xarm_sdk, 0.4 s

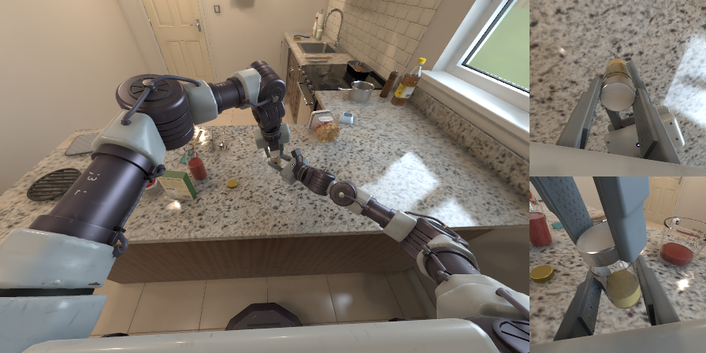R 667 -61 106, 74 64 -19, 66 -68 31, 40. L 645 -64 149, 29 -14 -95, 8 -98 17, 40. Camera 136 -5 598, 66 -3 -75, -4 -100 0
right.set_servo_cartesian([666.7, -60.9, 106.4, 121.8, -68.7, 100.7])
right.set_gripper_position(329)
left.set_servo_cartesian([645.1, -64.3, 148.7, 169.5, -16.0, 7.5])
left.set_gripper_position(325)

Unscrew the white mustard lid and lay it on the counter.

right.set_servo_cartesian([668.8, -61.9, 107.7, 116.9, -71.0, 97.5])
right.set_gripper_position(258)
left.set_servo_cartesian([643.6, -64.5, 149.0, 161.1, -2.2, 58.0])
left.set_gripper_position(10)
